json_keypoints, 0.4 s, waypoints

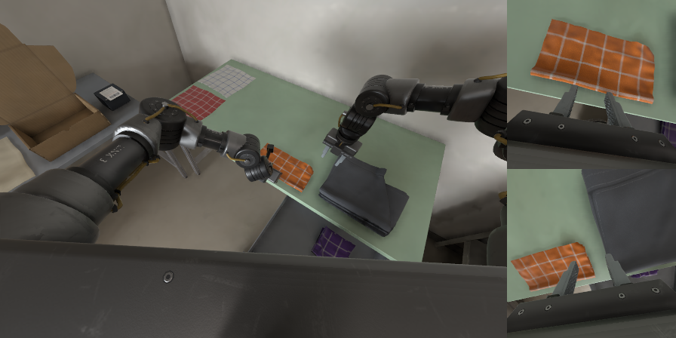R 541 -281 941, 3 1 -100, -61 -79 -3, 50. L 520 -55 850, 46 -29 -84, -53 -85 0, 50. Base. Head 3 58. Camera 119 3 1512, 53 3 -85, 5 -100 0
{"right": {"points": [536.6, -283.0, 1061.0, 562.0, -253.4, 942.2, 519.4, -309.2, 939.9]}, "left": {"points": [464.9, -20.7, 950.9, 500.9, -84.8, 849.7, 538.3, -25.2, 849.7]}, "base": [0.0, 0.0, 0.000], "head": [0.051, 1.012]}

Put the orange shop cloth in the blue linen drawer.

{"right": {"points": [533.6, -287.5, 1060.9, 559.2, -258.0, 942.1, 516.2, -313.6, 939.9]}, "left": {"points": [464.3, -33.8, 950.3, 498.9, -99.1, 849.5, 537.5, -40.3, 849.2]}, "base": [0.0, 0.0, 0.019], "head": [0.048, 1.012]}
